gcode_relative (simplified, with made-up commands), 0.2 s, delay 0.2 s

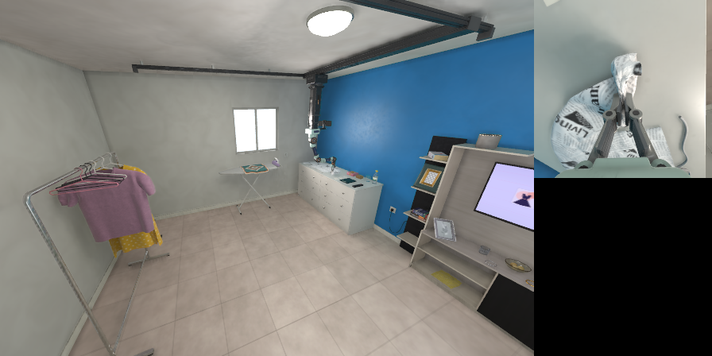R 419 -72 883, 1 1 -100, -94 34 -1, 3. Base. Camera -1728 -2541 1938, 32 88 -36, 94 -34 -2

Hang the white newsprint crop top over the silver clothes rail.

G91 G1 X17.0 Y26.1 Z36.3 A3.9 B-2.0 C-4.8 S4.4
